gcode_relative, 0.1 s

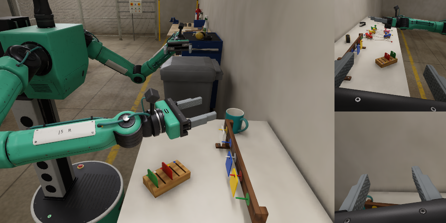R 723 -449 289, 91 41 11, 42 -90 -11, 67. L 632 83 323, -1 -100 -7, -100 1 -6, 110. Camera 664 -963 550, -7 88 -47, 100 8 0

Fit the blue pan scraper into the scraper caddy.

T1 G91 G1 X4.6 Y2.3 Z-7.0 A-0.8 B2.0 C1.8 S66.5
T2 G91 G1 X0.0 Y0.1 Z0.0
